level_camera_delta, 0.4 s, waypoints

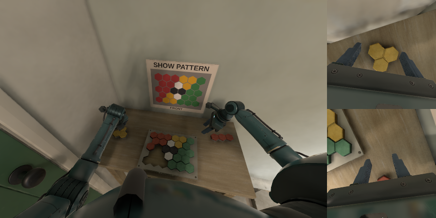R 238 552 420, -37 91 16, 40 0 92, 50. L -269 552 419, -32 91 27, 66 1 75, 92. Base. Head -11 44. Camera 606, 0 69 72, 100 0 0

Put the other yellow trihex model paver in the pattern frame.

R500500500 L508528506501502500500 B500500500
